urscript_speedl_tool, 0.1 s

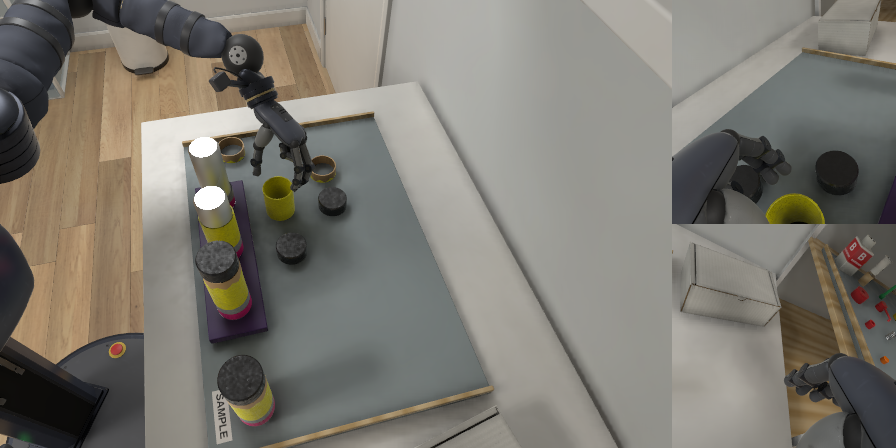R -158 519 -69, 0 100 0, 98 0 -22, 96, tips 15 -12 123, 21 106 124, 4 106 125, -13 107 122, -28 104 102. L -99 657 558, -18 88 -43, -92 0 38, 67, tips 15 -6 125, 24 -88 125, 7 -88 125, -10 -40 66, -21 -39 60. Base. Camera 772, 2 83 56, 100 -2 0

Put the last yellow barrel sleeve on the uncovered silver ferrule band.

speedl(in_tool([0.000, 0.000, 0.000, 0.00, 0.00, 0.00]), a=5) # right
rq_move(0) # right
set_thumb([0.000, 0.000, 0.000]) # right
set_index([0.000, 0.000, 0.000]) # right
set_middle([0.000, 0.000, 0.000]) # right
set_ring([0.000, 0.000, 0.000]) # right
set_little([0.000, 0.000, 0.000]) # right
speedl(in_tool([-0.019, -0.005, 0.044, 0.00, 0.00, 0.00]), a=5) # left
rq_move(74) # left
set_thumb([0.000, 0.000, 0.000]) # left
set_index([0.000, 0.000, 0.000]) # left
set_middle([0.000, 0.000, 0.000]) # left
set_ring([0.000, 0.000, 0.000]) # left
set_little([0.000, 0.000, 0.000]) # left
set_base([0.000, 0.000, 0.00])
